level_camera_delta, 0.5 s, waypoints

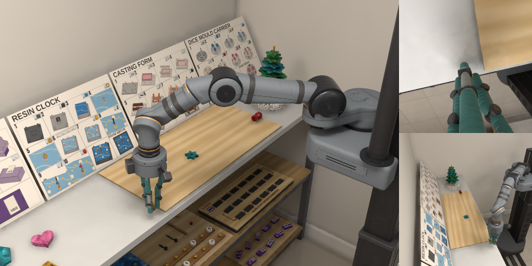R -140 1029 1254, -1 100 0, 16 1 99, 20. Base. Camera 1075, 0 52 85, 100 -1 0

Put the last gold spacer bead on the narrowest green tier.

R587421657500500499496 B500500500
